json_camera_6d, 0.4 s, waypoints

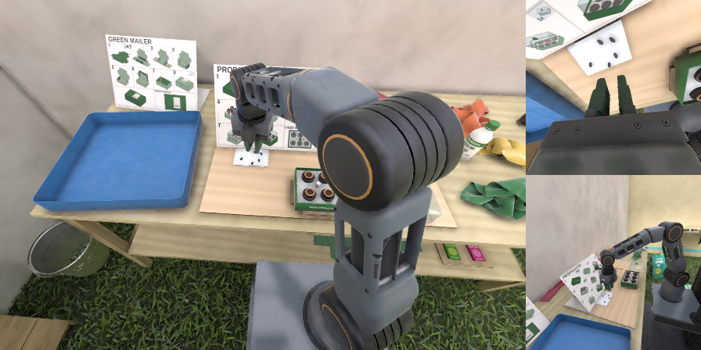R -25 -84 627, 1 59 81, 96 22 -17, 16. Base. Camera 553, 0 -59 -81
{"arm": {"position": [-0.025, -0.084, 0.627], "rotation": [0.277, -0.777, 0.565, 0.961, 0.219, -0.169], "gripper": 0.016}, "base": [0.000, 0.000, 0.000]}

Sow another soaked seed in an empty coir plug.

{"arm": {"position": [-0.060, -0.089, 0.654], "rotation": [0.515, -0.696, 0.501, 0.857, 0.417, -0.302], "gripper": 0.016}, "base": [0.000, 0.000, 0.000]}
